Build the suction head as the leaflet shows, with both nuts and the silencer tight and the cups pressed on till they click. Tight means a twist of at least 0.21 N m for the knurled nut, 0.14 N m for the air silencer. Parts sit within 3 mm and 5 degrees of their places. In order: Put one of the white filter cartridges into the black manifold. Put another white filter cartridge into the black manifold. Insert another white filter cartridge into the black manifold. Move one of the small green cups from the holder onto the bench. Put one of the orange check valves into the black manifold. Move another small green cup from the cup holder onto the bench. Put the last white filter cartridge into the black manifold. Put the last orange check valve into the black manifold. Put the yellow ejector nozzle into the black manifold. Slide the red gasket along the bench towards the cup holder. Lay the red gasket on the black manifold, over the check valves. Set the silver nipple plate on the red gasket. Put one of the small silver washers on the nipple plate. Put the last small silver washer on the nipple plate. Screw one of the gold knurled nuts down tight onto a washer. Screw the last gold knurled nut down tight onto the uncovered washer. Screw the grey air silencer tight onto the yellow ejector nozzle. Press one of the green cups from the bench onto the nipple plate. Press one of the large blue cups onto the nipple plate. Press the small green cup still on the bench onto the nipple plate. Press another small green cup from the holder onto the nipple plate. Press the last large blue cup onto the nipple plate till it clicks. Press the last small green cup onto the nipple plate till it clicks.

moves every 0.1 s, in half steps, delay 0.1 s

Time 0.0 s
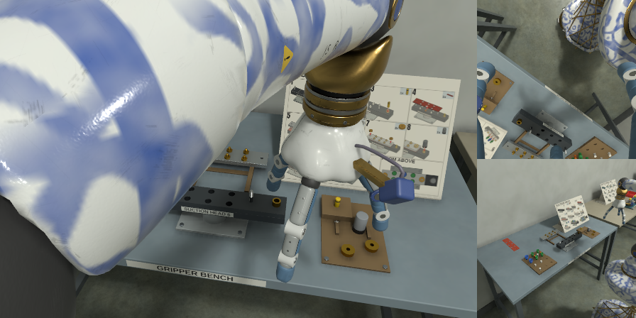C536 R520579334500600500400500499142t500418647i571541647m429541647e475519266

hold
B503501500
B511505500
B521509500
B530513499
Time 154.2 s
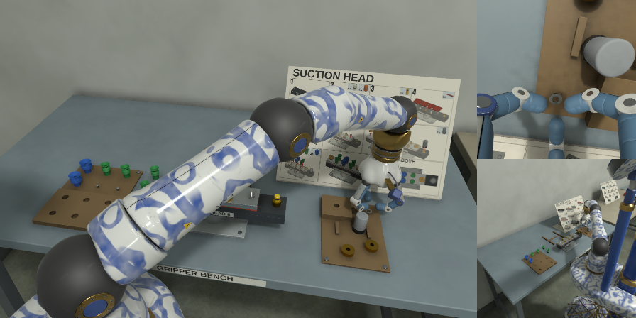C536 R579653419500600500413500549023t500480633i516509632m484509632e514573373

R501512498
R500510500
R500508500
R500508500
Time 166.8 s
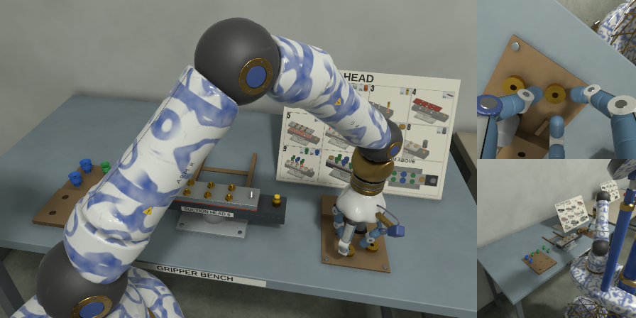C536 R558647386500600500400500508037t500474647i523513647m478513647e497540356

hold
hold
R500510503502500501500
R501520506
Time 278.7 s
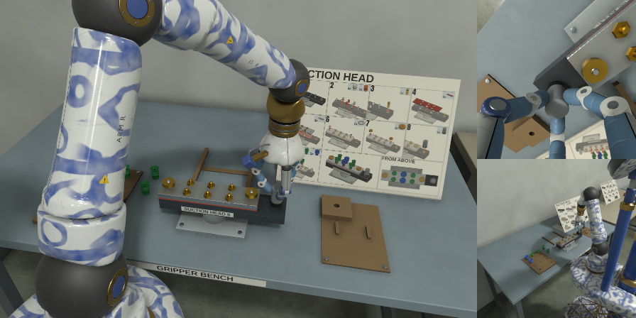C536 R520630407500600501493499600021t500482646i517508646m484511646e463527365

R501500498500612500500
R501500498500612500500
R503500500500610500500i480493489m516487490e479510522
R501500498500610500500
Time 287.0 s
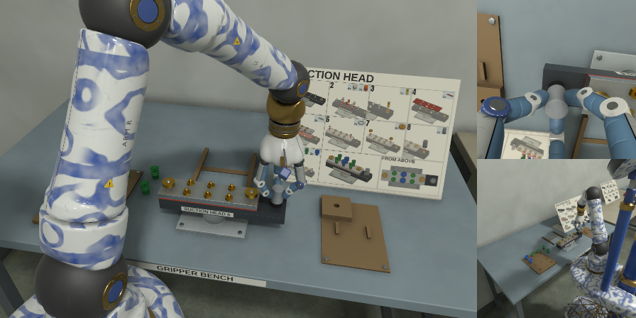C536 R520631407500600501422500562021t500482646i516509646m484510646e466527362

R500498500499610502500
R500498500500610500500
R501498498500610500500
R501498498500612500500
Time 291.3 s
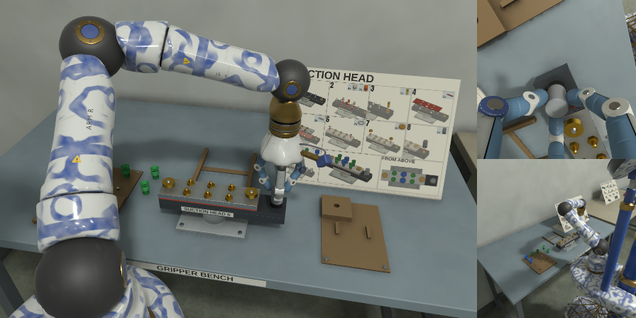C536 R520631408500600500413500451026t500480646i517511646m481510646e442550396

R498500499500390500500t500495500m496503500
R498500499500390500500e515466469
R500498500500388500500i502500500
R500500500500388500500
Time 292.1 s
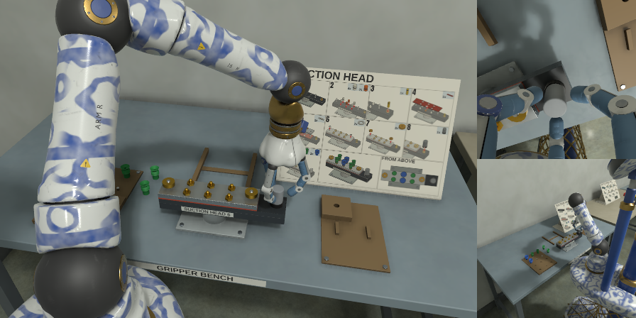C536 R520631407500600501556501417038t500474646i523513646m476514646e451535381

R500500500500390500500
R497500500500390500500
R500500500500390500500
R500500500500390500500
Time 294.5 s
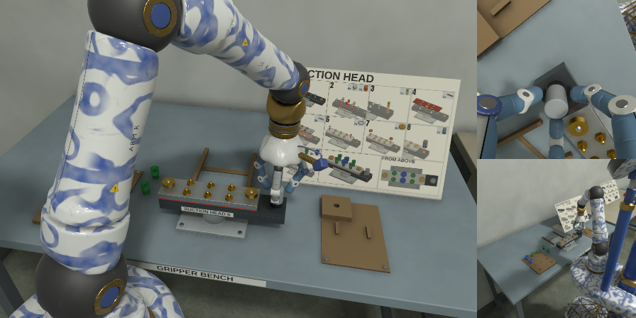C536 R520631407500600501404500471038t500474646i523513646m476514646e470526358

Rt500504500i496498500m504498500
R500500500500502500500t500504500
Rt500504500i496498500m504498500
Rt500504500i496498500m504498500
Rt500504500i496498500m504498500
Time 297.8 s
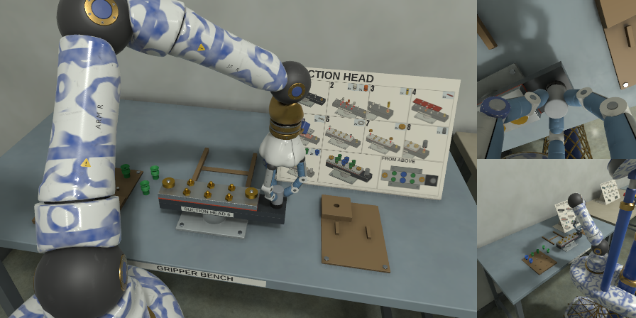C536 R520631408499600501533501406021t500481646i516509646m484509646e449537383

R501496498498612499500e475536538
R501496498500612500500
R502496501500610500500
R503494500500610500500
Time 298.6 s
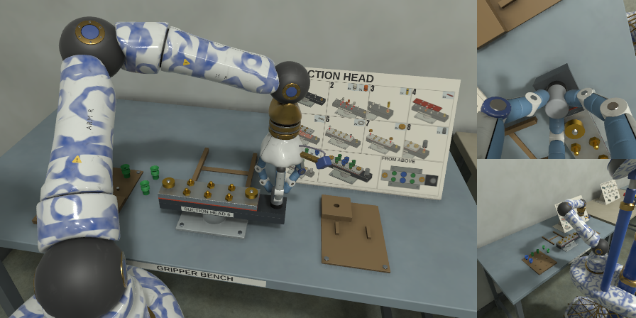C536 R520631408500600501408500462021t500482646i515510646m484510647e442552397

hold
R500500500500500500500
hold
R500498500
hold
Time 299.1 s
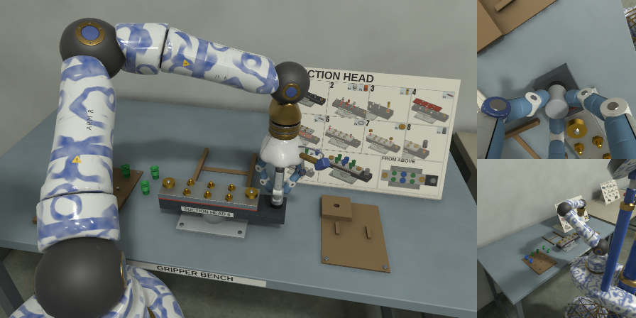C536 R520632408500600501407500464021t500482646i515510646m484510647e441552397

R500500500500500500500
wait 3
R500496500t500509496i487493494m512491493
R503494500t500503499i496498499m504497499
Rt500499500i501500500m499500500
R501496498500492500500t500499500i501500500m499500500
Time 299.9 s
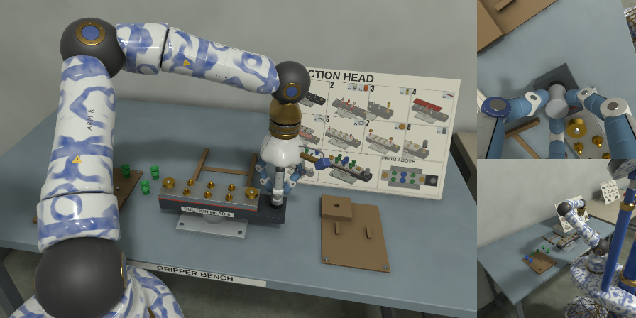C536 R520631408500600501407500464023t500482647i516510647m483511647e442552397

R500496500500456500500t500498499i501500499m499500499
R500498500498420499500t500498500i502501499m499501499
R500500500498404499500t500494500i505503499m495503499
R500500500500400500500t500494500i506503500
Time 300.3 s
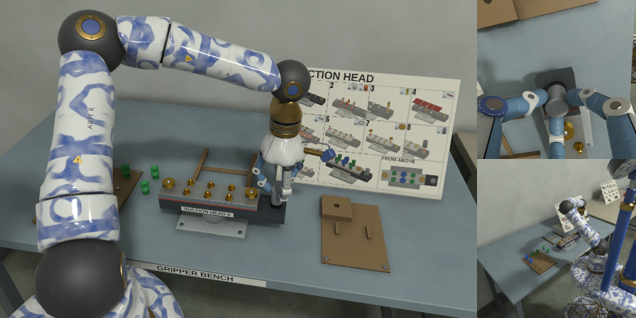C536 R521631408500600500428500430027t500479646i518511646m480511647e443548394

R500500500500398500500t500495500e516468472
R498500499500398500500m499501500
R498500499500400500500
R500500500500400500500
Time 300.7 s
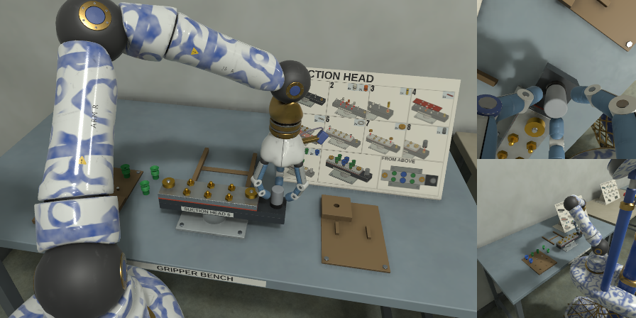C536 R520631408500600501496501400038t500473646i523514646m477514646e446541388

R500500500500398500500
R500500500500398500500
R500498500500400500500e517480473
R500498500500400500500
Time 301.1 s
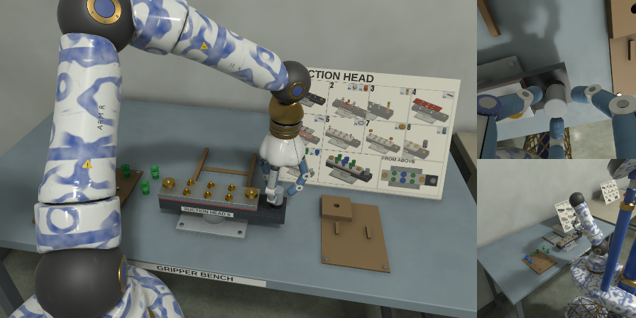C536 R521631407500600501566501424038t500473646i523514646m477514646e451535380

R500500500500400500500
R500500500500398500500
R500500500500398500500
R500500500500400500500
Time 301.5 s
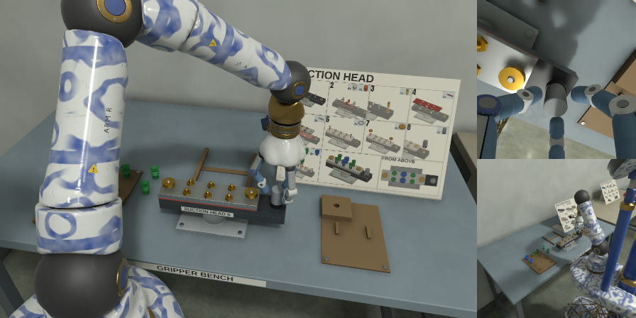C536 R521631407500600501598500481038t500473646i523514646m477514646e456532375

R500500500500400500500
R500498500500398500500e513492482
R500498500500398500500
R500500500500406500500
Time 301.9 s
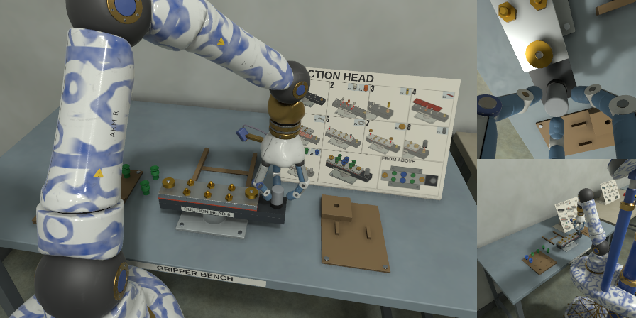C536 R521631407500600501579499561038t500473646i523514646m477514646e459529370

R500500500500442500500
hold
R499500502500498500500
R500500500
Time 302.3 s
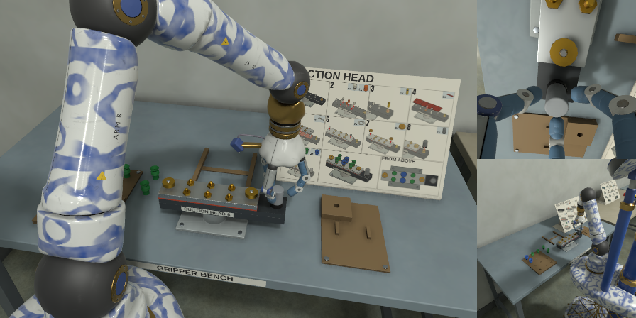C536 R521631408500600501553499585038t500473646i523514646m477514646e462528368

Rt500502500i498499500m502499500
Rt500504500i497498500m503497500
Rt500504500i497498500m503497500
Rt500504500i497498500m504498500
Rt500504500i497498500m504498500
Rt500504500i497498500m504498500
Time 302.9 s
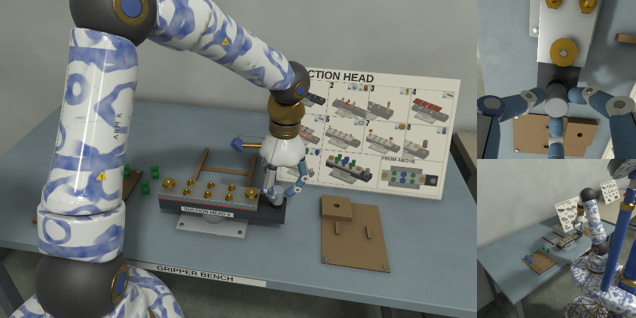C536 R521631408500600501553499585030t500477646i520512646m480511646e461528368

Rt500504500i496498500m504498500
Rt500499500i496498500m504498500
R500500500500506500500t500501500i500499500m501500500
R500500500500538500500t500507497i493495496m507496496
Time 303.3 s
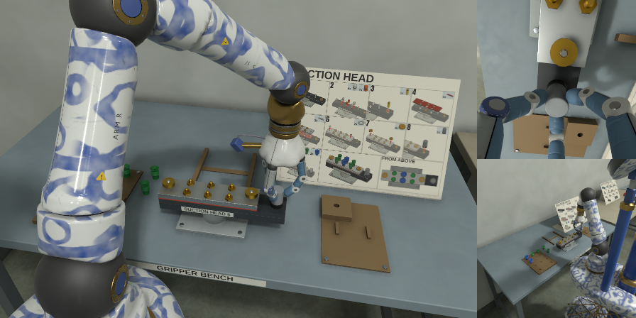C536 R521631407500600501553499585024t500480647i518511647m483510647e461528368

R498500499500570500500t500514494i485492492m514491492
R500500500500568500500t500517492i479489488m519488488
R500498500500552500500
R500498500500544500500
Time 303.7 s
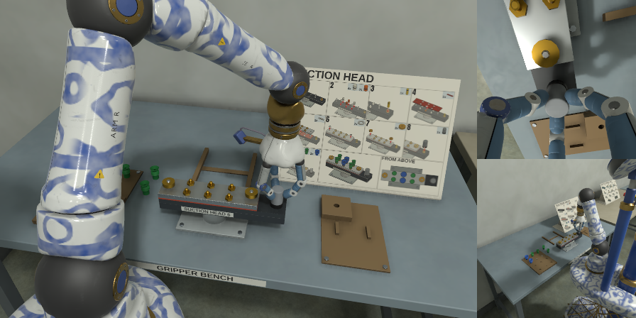C536 R520631407500600501581499559021t500482646i517509646m485509646e460529369

R500498500502540501500i480490489m517488489
R500498500500540500500
R500498500500540500500
R499498502500542500500i479492488m516486489
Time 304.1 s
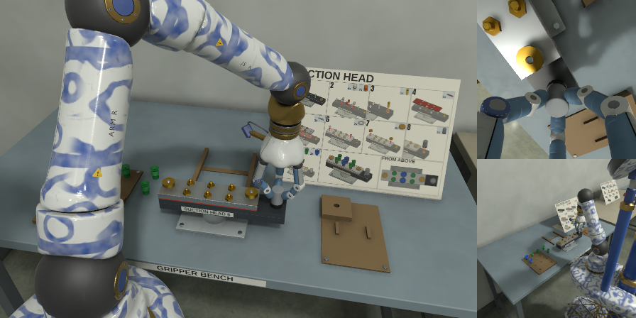C536 R520631407500600501595500531021t500482646i518508646m486510646e459530371

R500498503500542500500e488506513
R500498503500542500500i478494489m515485490
R502498501500540500500
R502498501501530498500i477495489m514484490
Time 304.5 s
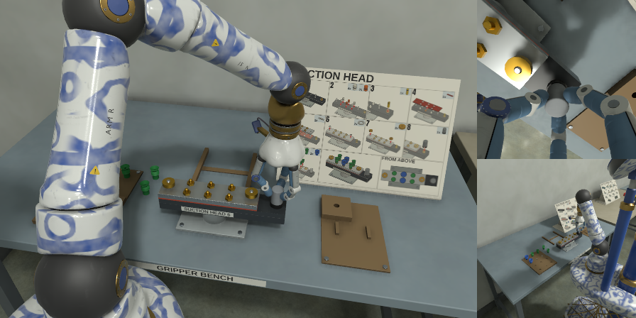C536 R520631407500600501600500501021t500482646i518507646m487511646e457531373

R500498503501520498500i477496489m513483490
R500498503500514500500
R502498501500514500500m513482489
R500500500500498500500i476497488m512481489
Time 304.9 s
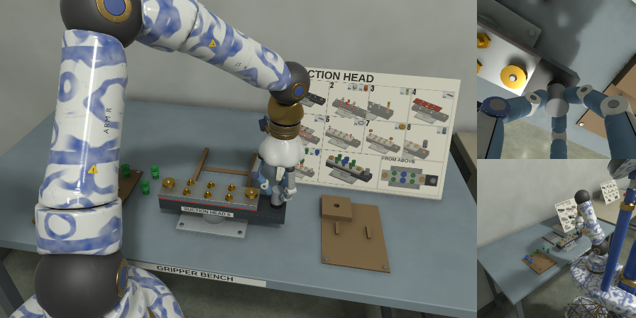C536 R520631407500600501599500484021t500482646i518507646m487511646e456531374

hold
R500500500500496500500
hold
Rt501516492i476498488m511480489
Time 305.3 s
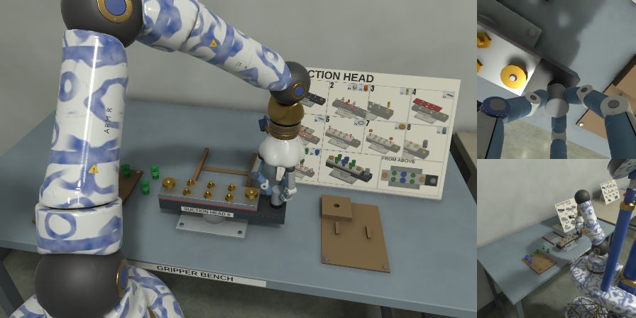C536 R520631407500600501599500486021t500482646i518507646m487511646e456531374

Rt500510495i485496493m510489493
Rt500502499i496500499m502497499
Rt500499500i501500500m499500500
Rt500499500i501501500m499500500
R500498500t500498500i501501500m498500500
R500496500t500498500i501502500m498500500
R500490500t500496500i502503500m496501500
R500478500t500497500i502502500m497501500
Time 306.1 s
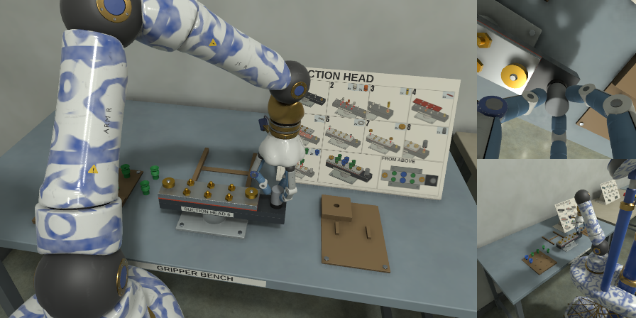C536 R520631407500600501599500485027t500478646i521509646m484513646e456531374

R495470504500498500500i501501500m496501500
R479466509500488500500i500502500m497500500
R458466514500476500500m497499500
R432472522500466500500t500499500
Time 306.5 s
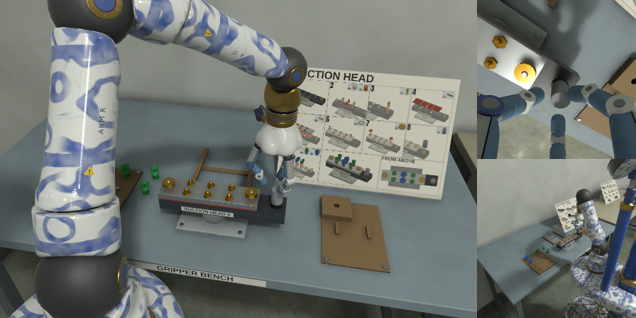C536 R517624409500600501600500491032t500476646i522511646m480513646e454529371

R413482528500460500500
R405492532499452502500i500501500
R403500531499446502500
R405504532500444500500
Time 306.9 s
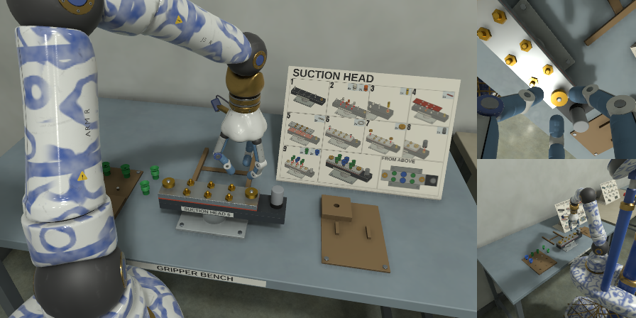C536 R499621415500600501597500523034t500475646i522512646m479513646e448524362

R402508533500444500500
R402512533499444502500
R405516532499446502500
R405520532499446502500
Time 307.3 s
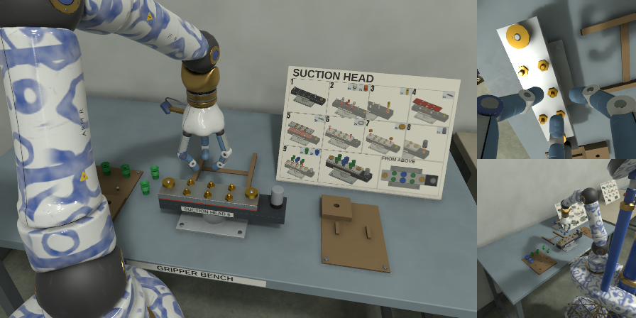C536 R478623422501600500579499561034t500475646i522512646m479512646e444523358

R405524532499444502500
R406528530502444501500
R409534530502446501500e469512522
R413542528500452500500e465518531
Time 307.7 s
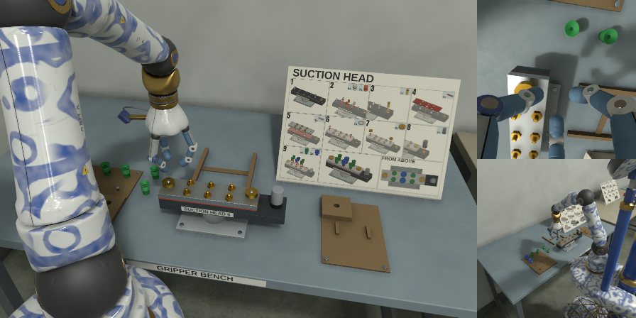C536 R457629429501600500548499588034t500475646i522512646m479512646e440524360

R423546528500458500500e468520534
R441548519500466503500e476520532
R459548512500476503500
R480540507502486501500
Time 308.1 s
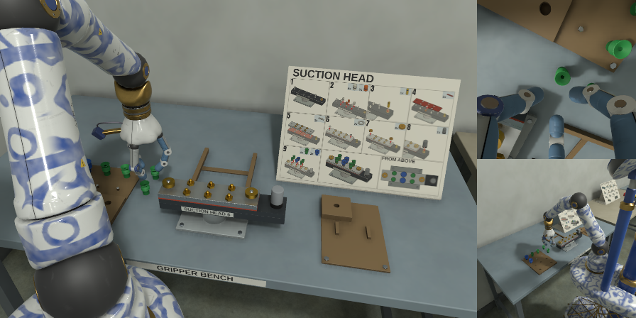C536 R442639434501600500521500598034t500475646i522513646m479512646e433529368

R493528502502494501500
hold
R500502500
hold
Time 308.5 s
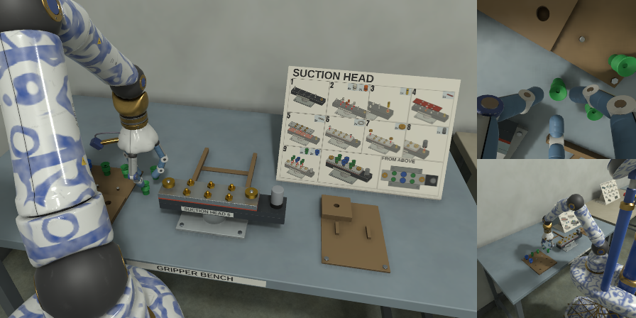C536 R440644435500600500516500599034t500475646i522513646m479512646e431531371

hold
R499510502
R496522502
R496526502
R498526499
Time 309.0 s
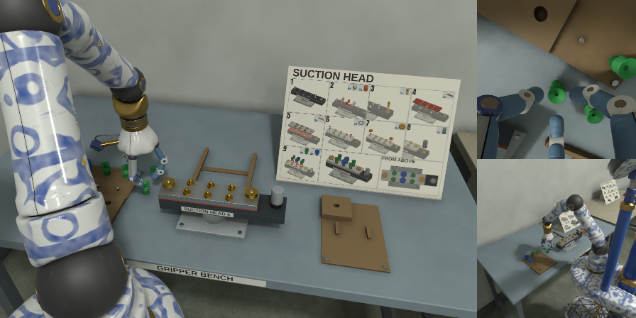C536 R440646435500600500517500599034t500475646i522513646m479512646e431532373

R498520499
R500512500
hold
hold
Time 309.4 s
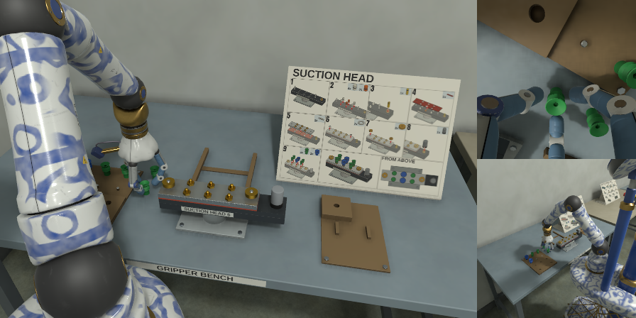C536 R440651435500600500517500599034t500475646i522513646m479512646e430534375

R500500500
hold
Rt500502500i498499500m501499500
Rt500505500i496498500m503498500
hold
Rt500505500i496498500m503498500
